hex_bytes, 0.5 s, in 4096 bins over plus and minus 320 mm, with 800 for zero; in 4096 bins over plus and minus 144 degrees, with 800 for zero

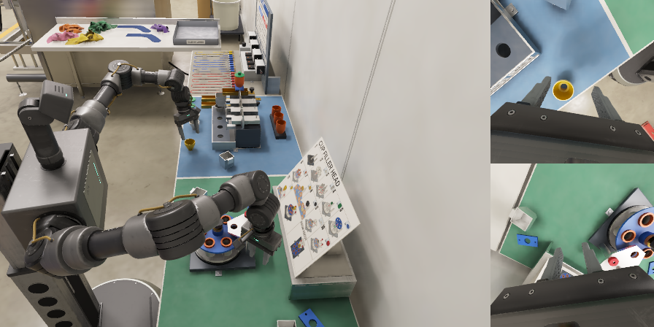R 68 852 590, 0 100 0, -81 0 58, 37. L -246 948 1364, 16 97 -16, -72 0 -70, 78. Base. Camera 1869, 2 64 77, 100 -3 0

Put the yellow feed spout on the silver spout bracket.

8018007FE800800800AA37487C687280A8117CD4A6800800800
